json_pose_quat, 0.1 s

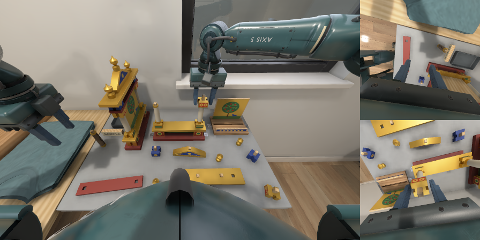R 486 -89 212, 0 0 -100, -1 100 0, 48. L 317 328 231, 0 0 -100, 100 1 0, 48. Base. Head 0 46. Camera 110 0 493, 70 0 -72, 0 -100 0
{"right": {"position": [0.486, -0.089, 0.212], "rotation": [0.001, -0.004, 1.000, 0.001], "gripper": 0.048}, "left": {"position": [0.317, 0.328, 0.231], "rotation": [0.000, -0.702, -0.712, 0.002], "gripper": 0.048}, "base": [0.000, 0.000, 0.000], "head": [-0.001, 0.798]}

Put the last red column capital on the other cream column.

{"right": {"position": [0.486, -0.089, 0.222]}}
